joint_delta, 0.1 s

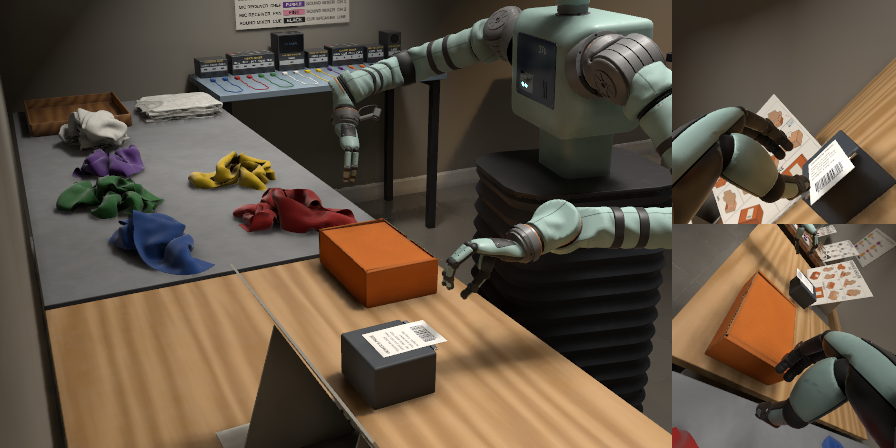R joints 50 55 -51 103 105 -66 -19, 453 -129 162, 9 2 -100, 13 99 3, 36, tips 13 15 105, 18 63 105, 4 63 105. L joints -25 41 4 124 -10 -34 70, 386 429 143, 61 16 -77, -75 -19 -63, 30, tips 13 -18 105, 17 -61 105, 4 -61 105. Torso joints 322. Base. Camera 768 1468 686, -16 -92 -37, -98 18 -2

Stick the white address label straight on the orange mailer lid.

R500500500500500500500499t500501499i500500500m500500500 L520336539408274695475501t500500500m500500500
